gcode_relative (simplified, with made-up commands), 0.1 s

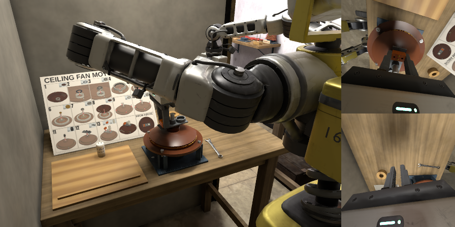R 579 -150 199, 1 0 -100, -99 -10 -1, 14. L 446 149 145, 0 -8 -100, 100 -7 1, 33. Base. Camera -253 493 542, 80 -42 -42, -47 -88 -1

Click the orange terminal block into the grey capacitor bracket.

T2 G91 G1 X-0.1 Y-0.4 Z3.7 A1.0 B0.1 C0.0 S23.4
